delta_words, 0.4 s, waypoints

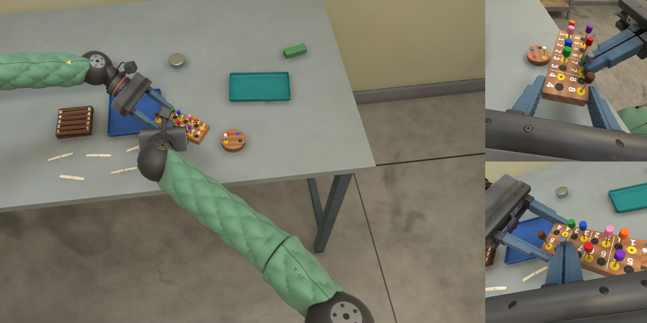R -215 928 689, -5 51 86, 100 0 6, 1. L -240 948 732, 78 50 -38, -44 0 -90, 60. Camera 1074, -2 85 53, 100 2 0

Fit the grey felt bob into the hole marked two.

R up 13 near 1 tipaway 0 close 1 L up 1 tipaway 0 close 10
